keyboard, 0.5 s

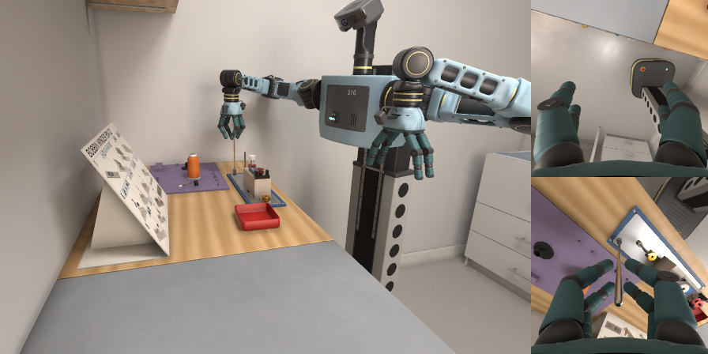R -133 226 1317, 0 100 -1, 86 0 -50, 14, tips 18 -15 131, 19 15 132, -19 13 131, -19 -13 131. L 307 187 725, 0 100 0, -51 0 86, 112, tips 19 66 131, 19 -66 131, -19 -66 131, -19 66 131. Base. Camera 406, 1 29 96, 100 -2 0

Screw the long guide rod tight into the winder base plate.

R> d16 w2 q50 x11 thumb 0 5 0 index 0 -6 0 middle 0 -3 1 ring 0 3 1
